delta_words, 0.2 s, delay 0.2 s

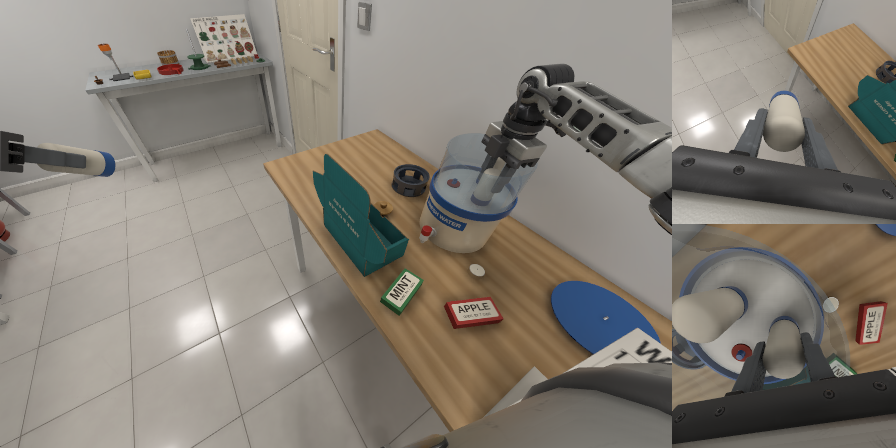R 365 360 479, 0 100 1, 21 0 -98, 41. L -427 213 341, 17 65 74, 97 0 -23, 41. Base. Camera 577, 0 73 69, 100 0 0

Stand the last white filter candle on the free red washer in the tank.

R right 1 away 1 ccw 1 open 15 L right 0 tipaway 0 close 10 B500500500
